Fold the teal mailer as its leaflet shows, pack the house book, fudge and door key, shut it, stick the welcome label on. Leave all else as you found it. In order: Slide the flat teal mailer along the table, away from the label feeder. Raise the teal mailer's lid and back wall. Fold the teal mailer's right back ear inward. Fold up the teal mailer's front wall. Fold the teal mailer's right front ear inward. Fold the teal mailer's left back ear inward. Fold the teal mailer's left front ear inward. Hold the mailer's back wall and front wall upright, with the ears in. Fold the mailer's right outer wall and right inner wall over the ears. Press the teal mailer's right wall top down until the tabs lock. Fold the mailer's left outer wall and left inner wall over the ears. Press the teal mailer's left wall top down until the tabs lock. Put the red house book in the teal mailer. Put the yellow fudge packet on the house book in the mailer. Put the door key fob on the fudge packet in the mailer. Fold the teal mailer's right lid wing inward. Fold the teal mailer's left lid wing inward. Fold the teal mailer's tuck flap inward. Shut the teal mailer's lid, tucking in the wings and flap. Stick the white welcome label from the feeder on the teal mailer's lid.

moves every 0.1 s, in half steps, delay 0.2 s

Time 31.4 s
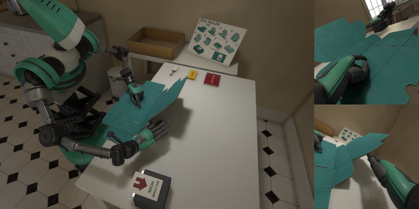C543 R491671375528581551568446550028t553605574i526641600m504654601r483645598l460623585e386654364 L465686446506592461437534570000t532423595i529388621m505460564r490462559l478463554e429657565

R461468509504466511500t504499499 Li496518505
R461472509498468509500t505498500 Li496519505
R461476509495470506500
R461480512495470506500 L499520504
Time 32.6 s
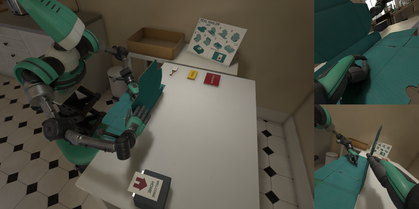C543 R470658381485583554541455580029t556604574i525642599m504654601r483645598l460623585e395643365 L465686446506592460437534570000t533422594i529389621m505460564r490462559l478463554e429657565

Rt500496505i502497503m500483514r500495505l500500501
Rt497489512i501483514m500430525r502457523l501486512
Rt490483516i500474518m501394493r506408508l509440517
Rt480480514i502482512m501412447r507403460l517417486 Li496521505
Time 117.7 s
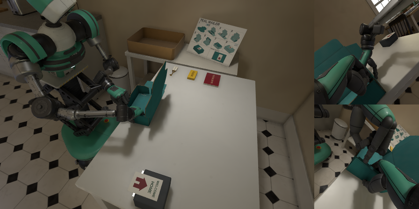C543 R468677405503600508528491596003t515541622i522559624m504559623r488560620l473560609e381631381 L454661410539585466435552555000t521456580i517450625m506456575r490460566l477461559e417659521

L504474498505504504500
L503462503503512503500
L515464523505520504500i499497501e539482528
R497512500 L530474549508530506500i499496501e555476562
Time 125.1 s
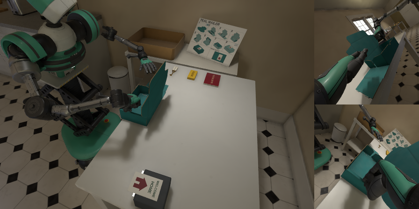C543 R465657407502600508528491596000t521544580i517548625m506543574r490540566l478539560e379625377 L482666497519579442475561575025t559398575i526362603m504354610r482358600l458382590e406629595

Lt480516511i501518510m502544444r506569443l517563459
Lt488507502r503524451l513526455
Lt495502501i500503501l504503475
Lt499501500m500499494r500500494
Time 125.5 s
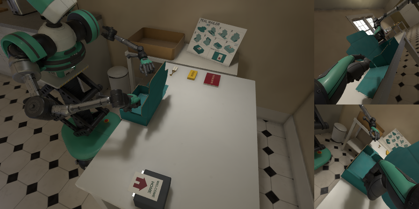C543 R465657407502600508528491596000t521544580i517548625m506543574r490540566l478539560e379625377 L482666497519579442475561575000t538418594i529387620m505460576r490462582l475460581e406629595

R504498508500504500500 Lt499502500r500499495l500500496
R522496536501518498500
R536494566504532498500
R541492576505540497500
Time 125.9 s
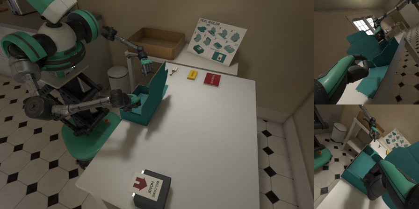C543 R465657407503600508529491595000t521544580i517548625m506543574r490540566l478539560e379625377 L482666497519579442475561575000t533421595i529390621m506460565r490463561l478463555e406629595

R536494569505542497500e499510507
R531494560504542495500
R524496549504542495500
R517498535504542495500
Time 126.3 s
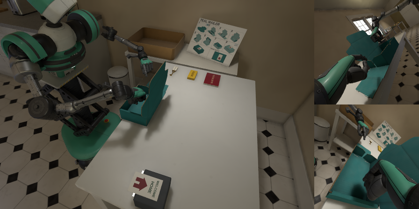C543 R473656421506599510551488585000t521544580i517548625m506543574r490540566l478539560e380628379 L482666497519579442475561575000t533422595i529390621m506460564r490463559l478462554e406629595

R512508520505538497500
R505534509503524497500
R500564503
R498584499
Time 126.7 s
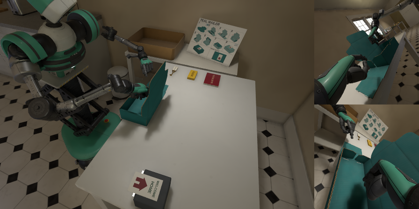C543 R477656428511599510573485567000t521544580i517548625m506543574r490540566l478539560e378630379 L482666497519579442475561575000t533422595i529390621m506460564r490463559l478462554e406629595

R500586497
R500570500
R500548500
R500530500
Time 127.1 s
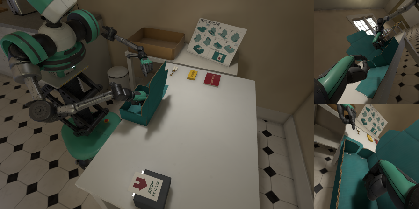C543 R477671429512599510576485564000t521544580i517548625m506543574r490540566l478539560e375635381 L482666497519579442475561575000t533422595i529390621m506460564r490463559l478462554e406629595

R497520500
R497514500
hold
L501500498
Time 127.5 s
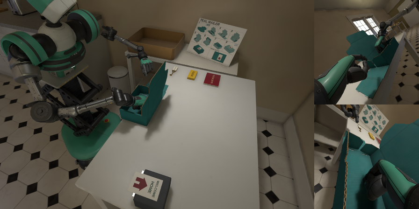C543 R477677429513599510575484564000t521544580i517547624m506543574r490540566l478539560e374638383 L482666497519579442475561575000t533422595i529390621m506460564r490463559l478462554e406629595

hold
hold
R490512502
R485512506i500502501
R477512509
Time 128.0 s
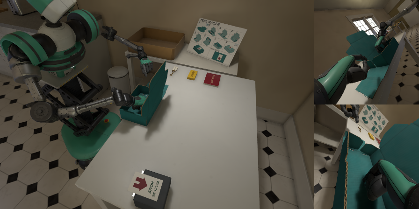C543 R477677429513599510575483564000t521544580i517547624m506543574r490540566l478539560e374638383 L482666497519579442475562575000t533422595i529390621m506460564r490463559l478462554e406629595

R475514511
R477514509
R481514507
hold
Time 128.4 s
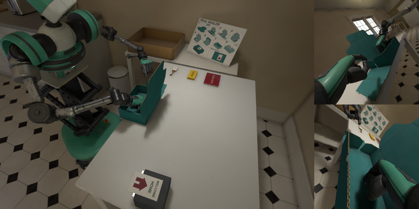C543 R474677430514599510575483563000t521544580i517551626m506543574r490540566l478539560e372638382 L482666497519579442475562575000t533422595i529390621m506460564r490463559l478462554e406629595

hold
Ri500496499 L497502503
L487518518497498497500
R497516500i501495498 L477534533494496498500
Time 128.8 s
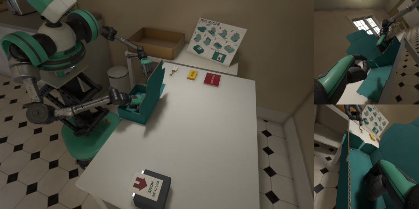C543 R473677431514599510575483563000t521544580i517552626m506543574r490540566l478539560e370639381 L482666497519579442475561575000t533422595i529390621m506460564r490463559l478462554e406629595

R498516499i501494498 L470544542493494496500
R498516499 L468546544493494496500
Ri501495498 L466558550490492497500e421540478
L465570554488490495500e419544469
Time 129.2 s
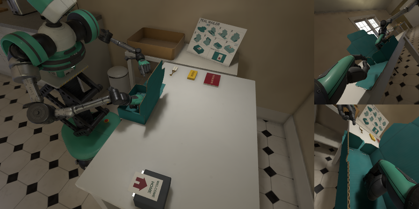C543 R473678431514599511575483564000t521544580i517549625m506543574r490540566l478539560e371639382 L477672503523576439474565572000t533422595i529390621m506460564r490463559l478462554e396634594

L472574549487490494500e431548458
Ri501496499 L482570540484490494500e451546453
L495562527484490494500
Ri500497499 L504558517488490495500
